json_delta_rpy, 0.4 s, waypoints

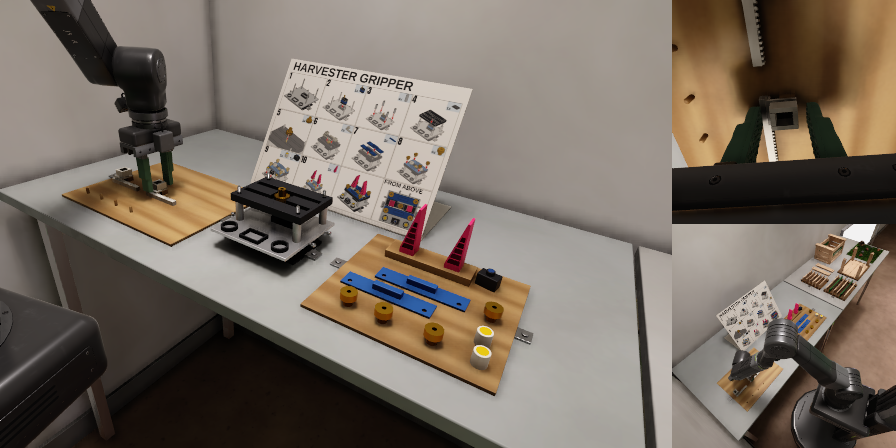R 560 105 27, 0 0 -100, 98 -22 0, 40. Base. Camera -116 -477 399, 85 24 -47, 31 -95 7

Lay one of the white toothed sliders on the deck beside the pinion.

{"arm": {"position": {"x": 0.4, "y": -0.1, "z": 0.1}, "rotation": {"roll": 0.3, "pitch": 0.3, "yaw": 0.0}, "grip": 0.00}, "base": {"forward": 0.1, "left": 0.0, "turn_left": 0.0}}
